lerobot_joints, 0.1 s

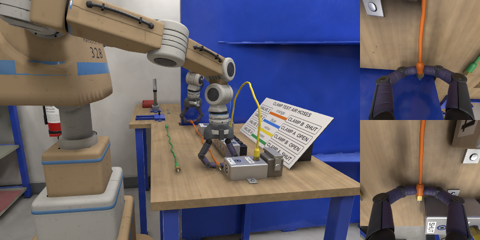R joints 78 -7 -106 34 -75 0 136, 464 -146 736, -1 -10 -99, 100 -4 0, 8, tips 0 -13 128, 0 12 128. L joints 87 22 -115 62 -74 0 141, 456 338 761, -4 21 -98, -99 -15 0, 9, tips 0 13 129, 0 -12 130. Torso joints 467. Base. Camera 270 -802 1063, 11 96 -24, 99 -11 -1
{"right_j1.pos": 78.3, "right_j2.pos": -6.6, "right_j3.pos": -106.4, "right_j4.pos": 34.4, "right_j5.pos": -74.8, "right_j6.pos": 0.1, "right_j7.pos": 136.0, "right_grip.pos": 7, "right_thumb_x.pos": 0.0, "right_thumb_y.pos": -13.0, "right_thumb_z.pos": 127.9, "right_index_x.pos": 0.0, "right_index_y.pos": 12.0, "right_index_z.pos": 128.3, "left_j1.pos": 86.8, "left_j2.pos": 22.0, "left_j3.pos": -114.8, "left_j4.pos": 61.9, "left_j5.pos": -73.6, "left_j6.pos": 0.4, "left_j7.pos": 140.9, "left_grip.pos": 7, "left_thumb_x.pos": 0.0, "left_thumb_y.pos": 13.4, "left_thumb_z.pos": 129.4, "left_index_x.pos": 0.0, "left_index_y.pos": -12.3, "left_index_z.pos": 130.0, "t1.pos": 467.0, "forward.pos": 0.0, "left.pos": 0.0, "turn_left.pos": 0.0}

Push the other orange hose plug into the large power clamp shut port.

{"right_j1.pos": 78.3, "right_j2.pos": -6.6, "right_j3.pos": -106.5, "right_j4.pos": 34.5, "right_j5.pos": -74.8, "right_j6.pos": 0.1, "right_j7.pos": 136.1, "right_grip.pos": 0, "right_thumb_x.pos": 0.0, "right_thumb_y.pos": 2.2, "right_thumb_z.pos": 118.8, "right_index_x.pos": 0.0, "right_index_y.pos": -11.8, "right_index_z.pos": 112.5, "left_j1.pos": 86.8, "left_j2.pos": 22.0, "left_j3.pos": -114.8, "left_j4.pos": 62.0, "left_j5.pos": -73.6, "left_j6.pos": 0.4, "left_j7.pos": 140.9, "left_grip.pos": 0, "left_thumb_x.pos": 0.0, "left_thumb_y.pos": 6.2, "left_thumb_z.pos": 125.5, "left_index_x.pos": 0.0, "left_index_y.pos": -0.6, "left_index_z.pos": 123.6, "t1.pos": 467.0, "forward.pos": 0.0, "left.pos": -0.2, "turn_left.pos": 0.0}
